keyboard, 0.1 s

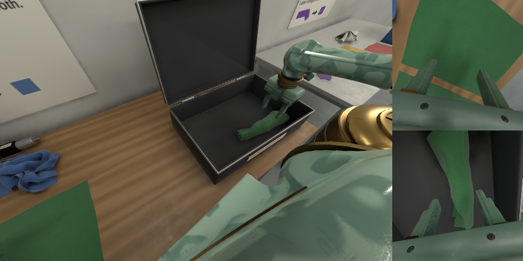R 298 407 427, 0 100 1, 54 1 -84, 58. L -422 379 13, 1 100 -1, 76 -2 -65, 66. Base. Head -40 52. Camera 517, 0 78 62, 100 0 0

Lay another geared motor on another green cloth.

R> a14 r18 s5
